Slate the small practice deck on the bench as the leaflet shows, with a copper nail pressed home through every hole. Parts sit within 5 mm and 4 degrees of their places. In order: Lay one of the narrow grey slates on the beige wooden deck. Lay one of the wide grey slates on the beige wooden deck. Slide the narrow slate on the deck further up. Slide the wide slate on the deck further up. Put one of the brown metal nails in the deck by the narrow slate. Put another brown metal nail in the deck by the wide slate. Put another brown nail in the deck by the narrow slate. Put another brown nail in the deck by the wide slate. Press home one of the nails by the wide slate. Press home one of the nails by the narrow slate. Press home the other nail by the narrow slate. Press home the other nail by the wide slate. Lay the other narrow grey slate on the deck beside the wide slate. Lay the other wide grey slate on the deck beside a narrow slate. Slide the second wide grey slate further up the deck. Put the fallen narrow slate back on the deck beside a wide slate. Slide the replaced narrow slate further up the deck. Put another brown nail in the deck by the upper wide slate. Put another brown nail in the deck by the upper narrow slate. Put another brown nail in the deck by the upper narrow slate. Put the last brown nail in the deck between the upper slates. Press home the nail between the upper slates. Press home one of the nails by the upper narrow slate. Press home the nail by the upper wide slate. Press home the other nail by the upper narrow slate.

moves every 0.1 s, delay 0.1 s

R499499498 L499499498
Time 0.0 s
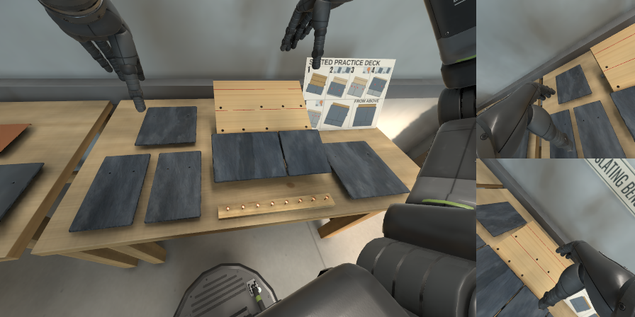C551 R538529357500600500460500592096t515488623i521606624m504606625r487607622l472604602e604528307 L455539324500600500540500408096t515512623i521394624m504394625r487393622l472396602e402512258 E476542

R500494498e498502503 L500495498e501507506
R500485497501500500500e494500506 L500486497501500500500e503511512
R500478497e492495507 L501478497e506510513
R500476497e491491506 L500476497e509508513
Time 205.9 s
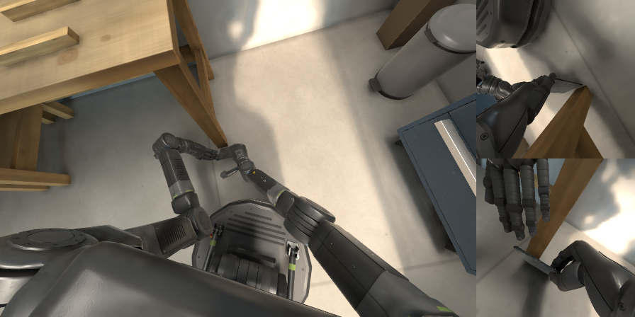C576 R471702304477596514473480594000t515539623i520554625m504555625r487553622l472552609e535612234 L431678314510567574451439562029t556396575i527357597m505347602r482355598l461377585e447620225 E515550

R500484499502503502500e516504498 L489493487501516505500e473499487
R499484499503502501500t503534481i499478489m501489494r502493497e514503498 L489494485501518506500e475499488
R499484499503502502500e513503498 L489494485501518506500e473497487
R500483499503502502500i499476488e512503497 L489494485501518505500e473496488
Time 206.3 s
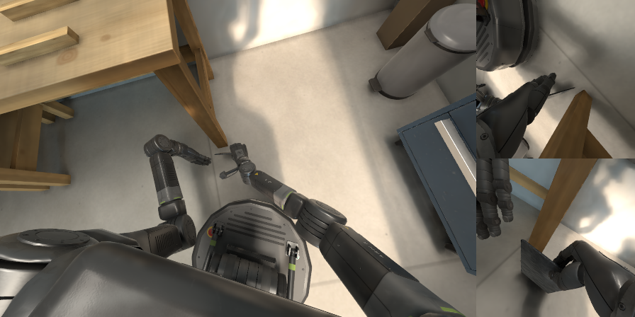C576 R471697304476595518476476594000t517541623i520556626m504553624r488550621l472552609e540613233 L428676309521567571468436570029t556396575i527357597m505347602r482355598l461377585e438620221 E515550

R501482499503503502500e512503495 L489494485501518505500
R502481498503503502500 L489494485501518506500
R503481497503502502500t500531483i498474487r500497498 L489494485501518506500
R508479495504503502500 L489493486501518506500
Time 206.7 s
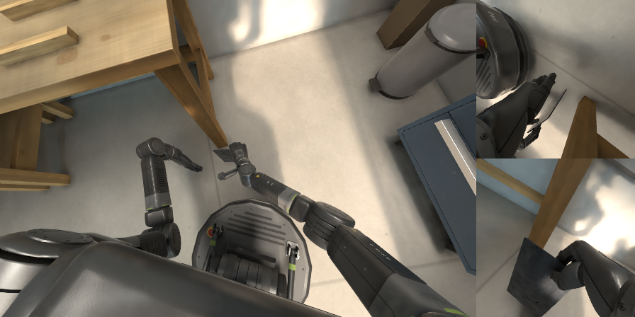C576 R471691304475594523480472594000t517542622i521557626m504553624r488549621l472552609e545614231 L423674302533568565493433574029t556396575i527357597m505347602r482355598l461377585e428618215 E515550

R513477493504504502500 L490493486500518506500
R517476491504505502500 L490493486500518506500
R518475490504505502500 L490493486501517505500
R519475490505504501500e524502487 L491492486501517505500
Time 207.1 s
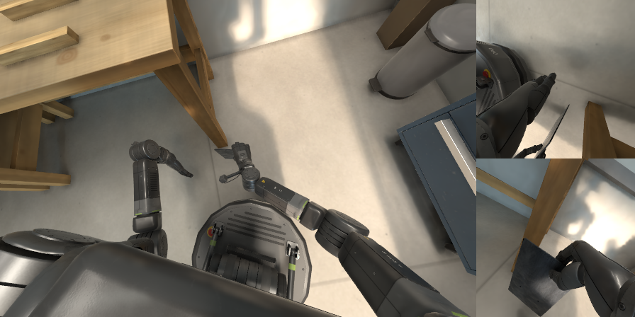C576 R477681301474592530487466593000t517542622i521556626m504553624r488549620l472552609e556617223 L419671295544572554522433571029t556396575i527357597m505347602r482355598l461377585e418615210 E515550

R519474490504504501500t499531483i498474486e523500488 L492492487501518506500
R519473490504504501500e522500487 L494491488501518506500
R519472491504504501500e521500487 L495490489501518505500
R522470491503504501500e522499487 L496489489501518505500
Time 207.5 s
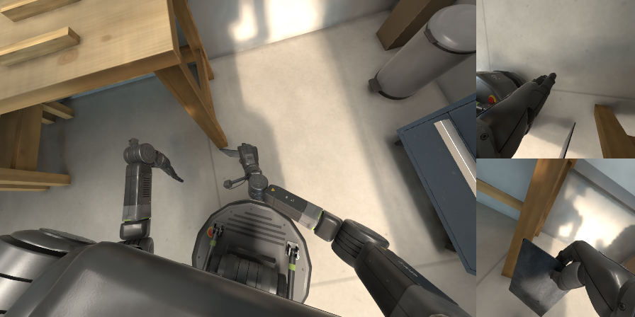C576 R484672298476590536492461592000t517542622i521556626m504553624r488549620l472552609e564617219 L416669290550574544542435563029t556396575i527357597m505347602r482355598l461377585e412612207 E515550

R524467492503505501500t499530484r501497499e523497488 L497488490501518505500
R524466493503504501500e523496489 L499488491501518505500
R523466493504504501500e522496490 L500488492501518506500
R523466493504504501500 L501487492501518506500
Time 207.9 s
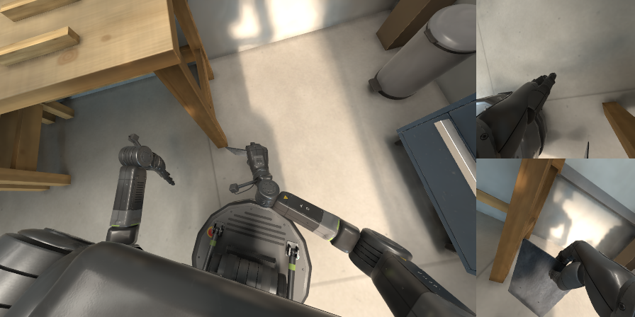C576 R495658294478588541499457590000t517542623i521556626m504553624r488550621l472552609e576616213 L415664285555578529564438546029t556396575i527357597m505347602r482355598l461377585e403606204 E515550

R523466493503504501500 L501486493502518505500
R523466493503504500500t498530484 L501486493502518505500
R523466492503504500500e519493492 L502486494501517505500e482487500
R523466492503504501500e520492493 L503486495501517505500
